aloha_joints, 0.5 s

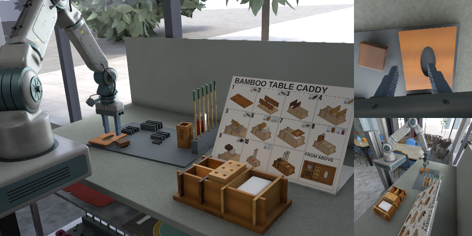R joints -39 49 -18 108 31 28 -9, 498 208 853, 0 1 -100, -15 99 1, 50. Torso joints 598. Base. Camera -325 -913 1345, 69 65 -32, 66 -75 -7
[-0.686, 0.852, -0.314, 1.891, 0.541, 0.480, -0.161, 0.45, 0.598, 0.000, 0.000, 0.000]

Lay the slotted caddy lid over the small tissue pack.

[-0.675, 0.884, -0.296, 1.892, 0.551, 0.436, -0.170, 0.45, 0.598, 0.000, 0.000, 0.000]
